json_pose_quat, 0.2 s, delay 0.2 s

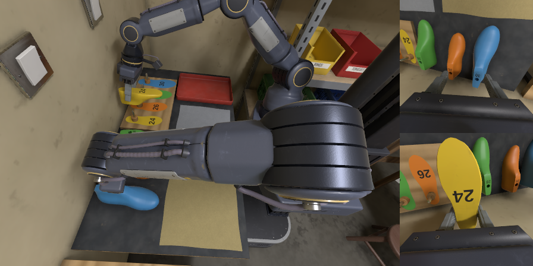R 659 -125 925, 17 22 -96, 0 97 23, 44. L 607 187 900, 18 -27 -94, 0 96 -28, 81. Base. Camera 423 419 1414, -6 -62 -78, -99 -4 10
{"right": {"position": [0.659, -0.125, 0.925], "rotation": [0.085, 0.010, 0.990, 0.114], "gripper": 0.044}, "left": {"position": [0.607, 0.187, 0.900], "rotation": [0.091, -0.015, 0.986, -0.140], "gripper": 0.081}, "base": [0.000, 0.000, 0.000]}

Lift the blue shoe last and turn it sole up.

{"right": {"position": [0.666, -0.132, 0.876], "rotation": [0.087, -0.001, 0.996, 0.000], "gripper": 0.034}, "left": {"position": [0.617, 0.206, 0.855], "rotation": [0.086, 0.002, 0.996, -0.003]}}
